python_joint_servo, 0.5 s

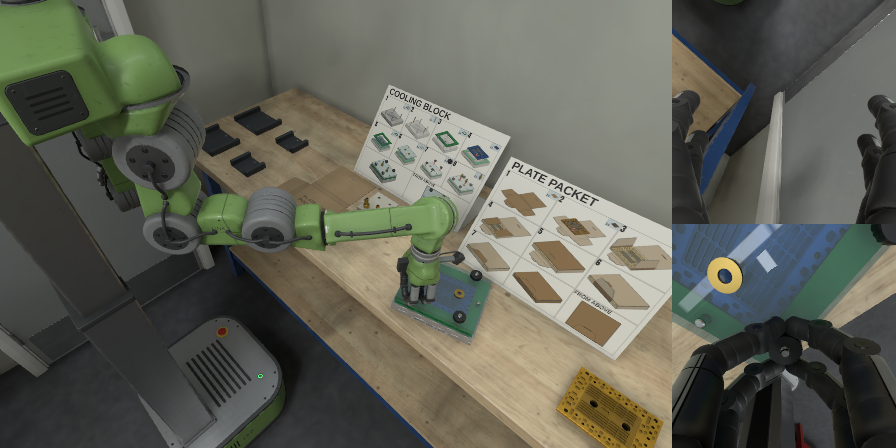R joints 44 -7 84 21 138 121 -140, 406 -519 70, -1 0 -100, -59 -80 1, 0, tips 19 -6 146, 18 8 146, -18 8 146, -18 -7 146. L joints 80 1 -12 126 65 -154 -60, 134 489 -9, 0 0 -100, -70 71 0, 126, tips 18 74 147, 18 -74 147, -18 -74 147, -18 74 147. Torso joints 750. Base. Camera -91 -759 832, 50 50 -71, 71 -70 0
right.servo_j([0.776, -0.127, 1.463, 0.372, 2.408, 2.115, -2.437])
right.gripper.move(0.000)
right.move_thumb(0.019, -0.006, 0.146)
right.move_index(0.018, 0.008, 0.146)
right.move_middle(-0.018, 0.008, 0.146)
right.move_ring(-0.018, -0.007, 0.146)
left.servo_j([1.391, 0.012, -0.208, 2.202, 1.140, -2.691, -1.040])
left.gripper.move(0.126)
left.move_thumb(0.018, 0.074, 0.147)
left.move_index(0.018, -0.074, 0.147)
left.move_middle(-0.018, -0.074, 0.147)
left.move_ring(-0.018, 0.074, 0.147)
torso.move(0.750)
base.move(0.000, 0.000, 0.000)

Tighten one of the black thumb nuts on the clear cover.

right.servo_j([0.778, -0.111, 1.369, 0.497, 2.364, 2.192, -1.778])
right.move_thumb(0.018, 0.009, 0.138)
right.move_index(0.018, -0.014, 0.135)
right.move_middle(-0.018, -0.015, 0.135)
right.move_ring(-0.018, 0.016, 0.134)
